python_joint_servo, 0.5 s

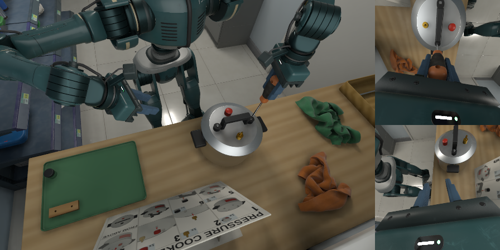R joints 112 81 -97 113 -43 79 -58, 366 -249 1128, -2 70 -71, 100 1 -1, 39. L joints 132 15 -123 78 -46 83 115, 493 78 1143, -1 0 -100, -92 40 0, 33. Torso joints 408. Base. Camera 677 -347 1552, -41 31 -86, 51 86 7
right.servo_j([1.961, 1.422, -1.686, 1.965, -0.748, 1.380, -1.009])
right.gripper.move(0.039)
left.servo_j([2.297, 0.260, -2.147, 1.366, -0.806, 1.445, 2.002])
left.gripper.move(0.033)
torso.move(0.408)
base.move(0.000, 0.000, 0.000)

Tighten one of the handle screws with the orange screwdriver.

right.servo_j([1.959, 1.422, -1.688, 1.965, -0.749, 1.378, -1.011])
left.servo_j([2.234, 0.296, -2.054, 1.385, -0.902, 1.480, 1.421])
left.gripper.move(0.000)
torso.move(0.409)
